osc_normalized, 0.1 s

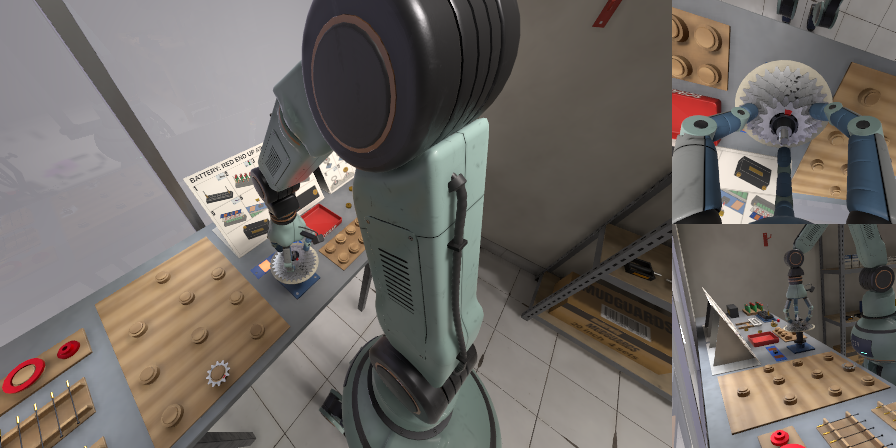R 349 -60 137, 0 1 -100, 30 95 1, 67, tips 0 -42 146, 36 21 147, -36 21 147. Base. Camera 22 149 673, 42 -52 -74, -77 -63 0

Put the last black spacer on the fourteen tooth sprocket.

[0.000, 0.000, 0.067, 0.000, 0.000, 0.000, 0.05, 0.000, 0.000, 0.000, 0.000, 0.000, 0.000, 0.000, 0.000, 0.000, 0.000, 0.000, 0.000]
